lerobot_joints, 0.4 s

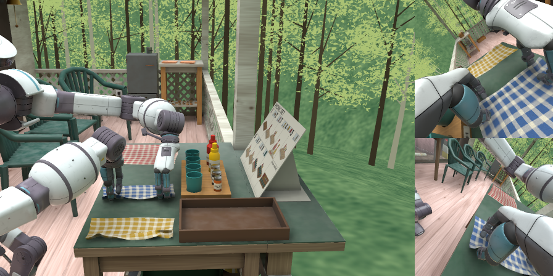R joints 104 35 -69 113 97 -73 -34, 581 50 27, -2 0 -100, -29 96 1, 27, tips 21 33 153, 30 82 154, 6 80 154. L joints 109 47 -73 101 95 -63 -26, 751 106 26, 0 0 -100, -28 96 0, 27, tips 21 -33 153, 30 -83 154, 6 -79 154. Torso joints 288. Base. Camera 1215 -1056 633, -24 92 -31, 97 26 1
{"right_j1.pos": 103.6, "right_j2.pos": 34.9, "right_j3.pos": -69.2, "right_j4.pos": 113.5, "right_j5.pos": 97.1, "right_j6.pos": -72.7, "right_j7.pos": -33.6, "right_grip.pos": 23, "right_thumb_x.pos": 21.3, "right_thumb_y.pos": 33.3, "right_thumb_z.pos": 153.0, "right_index_x.pos": 30.3, "right_index_y.pos": 82.0, "right_index_z.pos": 154.1, "right_middle_x.pos": 5.7, "right_middle_y.pos": 79.9, "right_middle_z.pos": 153.9, "left_j1.pos": 109.1, "left_j2.pos": 47.5, "left_j3.pos": -73.0, "left_j4.pos": 100.6, "left_j5.pos": 95.1, "left_j6.pos": -62.7, "left_j7.pos": -26.0, "left_grip.pos": 23, "left_thumb_x.pos": 21.1, "left_thumb_y.pos": -33.4, "left_thumb_z.pos": 153.0, "left_index_x.pos": 30.0, "left_index_y.pos": -82.9, "left_index_z.pos": 153.9, "left_middle_x.pos": 5.8, "left_middle_y.pos": -79.1, "left_middle_z.pos": 153.9, "t1.pos": 287.7, "forward.pos": 0.0, "left.pos": 0.0, "turn_left.pos": 0.0}

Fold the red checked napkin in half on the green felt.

{"right_j1.pos": 103.5, "right_j2.pos": 35.1, "right_j3.pos": -69.2, "right_j4.pos": 113.5, "right_j5.pos": 97.2, "right_j6.pos": -72.7, "right_j7.pos": -33.8, "right_grip.pos": 26, "right_thumb_x.pos": 21.4, "right_thumb_y.pos": 31.6, "right_thumb_z.pos": 153.1, "right_index_x.pos": 29.8, "right_index_y.pos": 84.0, "right_index_z.pos": 154.5, "right_middle_x.pos": 5.8, "right_middle_y.pos": 83.0, "right_middle_z.pos": 154.4, "left_j1.pos": 109.2, "left_j2.pos": 47.3, "left_j3.pos": -73.0, "left_j4.pos": 100.4, "left_j5.pos": 95.0, "left_j6.pos": -62.7, "left_j7.pos": -26.0, "left_grip.pos": 26, "left_thumb_x.pos": 21.3, "left_thumb_y.pos": -32.4, "left_thumb_z.pos": 152.9, "left_index_x.pos": 30.0, "left_index_y.pos": -83.4, "left_index_z.pos": 154.7, "left_middle_x.pos": 5.9, "left_middle_y.pos": -83.7, "left_middle_z.pos": 154.4, "t1.pos": 287.7, "forward.pos": 0.0, "left.pos": 0.0, "turn_left.pos": 0.0}
